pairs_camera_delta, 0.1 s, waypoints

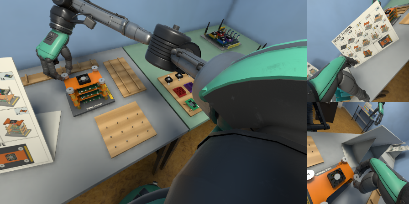R -308 -97 507, -10 63 77, -51 63 -59, 15, tips 15 33 124, 23 64 125, 6 62 125, -10 40 63, -21 39 57. L -517 229 100, -9 62 78, 29 76 -58, 96, tips 15 12 123, 21 -106 124, 4 -106 125, -13 -107 122, -28 -104 102. Base. Head -46 46. Camera 482, 10 -62 -78

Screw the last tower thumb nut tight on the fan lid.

R: position x=+0 y=+1 z=-1 rotation rx=-3.3 ry=+22.6 rz=+28.7 grip=-15 thumb thumb_x=+1 thumb_y=+7 thumb_z=-2 index index_x=+0 index_y=-5 index_z=-2 middle middle_x=+0 middle_y=-3 middle_z=-1 ring ring_x=+0 ring_y=+0 ring_z=-3 little little_x=+1 little_y=+1 little_z=-3 | L: position x=+0 y=+0 z=+0 rotation rx=+0.2 ry=-0.4 rz=+0.3 | base forward=+0 left=+0 turn_left=+0.0 | head pan=+0.2 tilt=+0.0
